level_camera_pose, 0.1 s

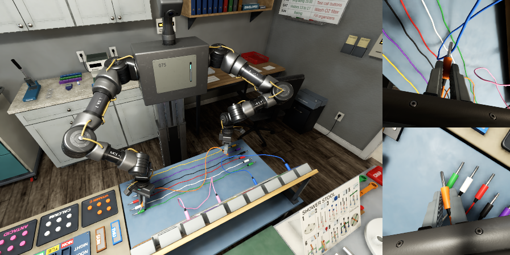R -255 864 451, -11 96 -26, -93 -1 37, 13. L 195 795 728, -1 96 -28, -21 -28 -94, 13. Base. Camera 944, -1 64 77, 100 1 0
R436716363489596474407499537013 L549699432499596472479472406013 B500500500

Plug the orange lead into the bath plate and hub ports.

R437711363497598479404503528000 L534697426487592463476461411000
